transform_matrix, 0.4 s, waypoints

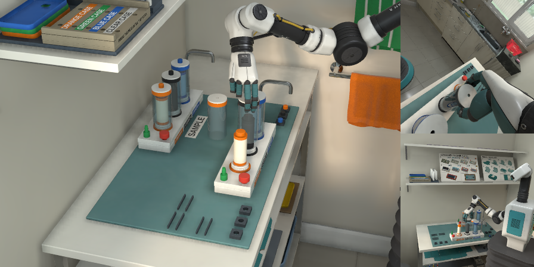R 540 -320 1021, 0 0 -100, 34 94 0, 50, tips 15 13 125, 24 78 126, 6 78 125, -10 42 56, -22 42 51. Base. Camera 1284 1123 1889, -33 -79 -51, -92 39 -1
matrix: -0.942 0.337 0.000 0.540 0.337 0.942 0.000 -0.320 0.000 0.000 -1.000 1.021; gripper: 0.050; thumb: 0.015 0.013 0.125; index: 0.024 0.078 0.126; middle: 0.006 0.078 0.125; ring: -0.010 0.042 0.056; little: -0.022 0.042 0.051
base: 0.000 0.000 0.000

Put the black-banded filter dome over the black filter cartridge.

matrix: -0.941 0.337 0.009 0.540 0.337 0.941 -0.008 -0.320 -0.011 -0.005 -1.000 0.994; gripper: 0.035; thumb: 0.018 0.042 0.119; index: 0.021 0.063 0.123; middle: 0.006 0.063 0.121; ring: -0.010 0.043 0.056; little: -0.021 0.042 0.051
